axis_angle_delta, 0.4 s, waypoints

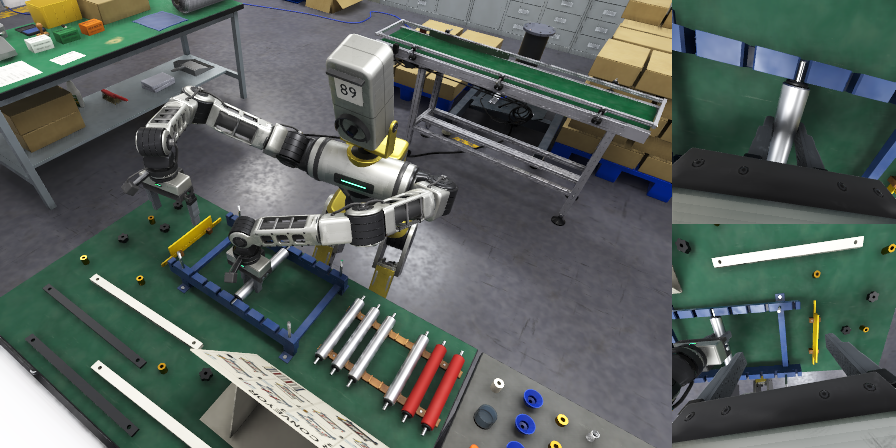R 417 -356 259, 0 0 -100, 0 -100 0, 110. L 406 -158 63, 0 0 -100, -15 -99 0, 29. Base. Camera 948 293 997, -65 -26 -71, -42 91 5

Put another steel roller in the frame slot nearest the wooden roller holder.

right position: 0.0 0.0 0.0
left position: 0.0 0.1 0.6; gripper: 3.9
base: 0.0 0.0 0.0
